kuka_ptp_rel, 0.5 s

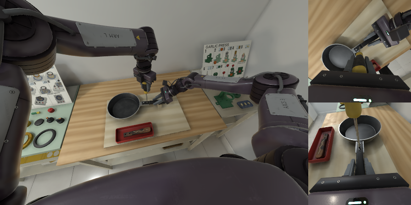R joints 81 48 -108 84 -28 33 -130, 545 -103 71, 5 77 -64, 100 -6 0, 28. L joints 120 -9 -128 68 -59 42 -58, 548 -49 209, 2 1 -100, -74 -68 -2, 30. Torso joints 730. Base. Camera 130 -17 632, 58 -11 -80, -19 -98 0

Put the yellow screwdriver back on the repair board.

R: PTP_REL {A1 0.08, A2 0.06, A3 -0.06, A4 0.06, A5 -0.09, A6 -0.10, A7 -0.11}
R: GRIP(52.0)
L: PTP_REL {A1 -0.28, A2 -0.54, A3 0.68, A4 -2.78, A5 -2.83, A6 1.92, A7 4.26}
L: GRIP(0.0)
